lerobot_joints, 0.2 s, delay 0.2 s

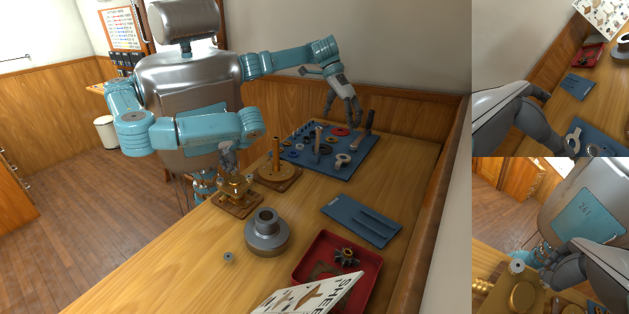R joints 95 4 -94 84 -57 98 73, 346 1 938, -1 -1 -100, -99 -15 2, 12, tips 26 44 119, 24 70 126, 6 71 126. L joints 121 86 -98 128 75 -73 45, 443 355 1053, 0 0 -100, -100 0 0, 96, tips 15 12 123, 24 -106 124, 6 -106 125. Torso joints 277. Base. Camera 959 -231 1397, -78 33 -54, 44 89 -9
{"right_j1.pos": 95.3, "right_j2.pos": 3.9, "right_j3.pos": -94.3, "right_j4.pos": 83.8, "right_j5.pos": -57.0, "right_j6.pos": 97.9, "right_j7.pos": 72.6, "right_grip.pos": 13, "right_thumb_x.pos": 26.2, "right_thumb_y.pos": 43.5, "right_thumb_z.pos": 119.4, "right_index_x.pos": 24.2, "right_index_y.pos": 70.2, "right_index_z.pos": 125.6, "right_middle_x.pos": 6.1, "right_middle_y.pos": 71.3, "right_middle_z.pos": 125.5, "left_j1.pos": 121.4, "left_j2.pos": 85.8, "left_j3.pos": -98.0, "left_j4.pos": 128.2, "left_j5.pos": 75.3, "left_j6.pos": -73.3, "left_j7.pos": 44.5, "left_grip.pos": 100, "left_thumb_x.pos": 14.6, "left_thumb_y.pos": 12.1, "left_thumb_z.pos": 123.0, "left_index_x.pos": 24.1, "left_index_y.pos": -105.9, "left_index_z.pos": 124.2, "left_middle_x.pos": 6.4, "left_middle_y.pos": -106.3, "left_middle_z.pos": 125.1, "t1.pos": 276.8, "forward.pos": 0.0, "left.pos": 0.0, "turn_left.pos": 0.0}

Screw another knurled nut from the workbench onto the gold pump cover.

{"right_j1.pos": 95.4, "right_j2.pos": 3.5, "right_j3.pos": -94.2, "right_j4.pos": 82.9, "right_j5.pos": -57.8, "right_j6.pos": 97.4, "right_j7.pos": 71.4, "right_grip.pos": 52, "right_thumb_x.pos": 7.9, "right_thumb_y.pos": 9.6, "right_thumb_z.pos": 123.8, "right_index_x.pos": 24.4, "right_index_y.pos": 70.5, "right_index_z.pos": 125.6, "right_middle_x.pos": 6.0, "right_middle_y.pos": 70.9, "right_middle_z.pos": 125.6, "left_j1.pos": 121.4, "left_j2.pos": 85.8, "left_j3.pos": -97.9, "left_j4.pos": 128.2, "left_j5.pos": 75.3, "left_j6.pos": -73.3, "left_j7.pos": 44.5, "left_grip.pos": 100, "left_thumb_x.pos": 14.7, "left_thumb_y.pos": 12.1, "left_thumb_z.pos": 123.2, "left_index_x.pos": 24.2, "left_index_y.pos": -105.4, "left_index_z.pos": 124.3, "left_middle_x.pos": 6.3, "left_middle_y.pos": -106.5, "left_middle_z.pos": 125.1, "t1.pos": 276.7, "forward.pos": 0.5, "left.pos": 0.4, "turn_left.pos": 0.0}
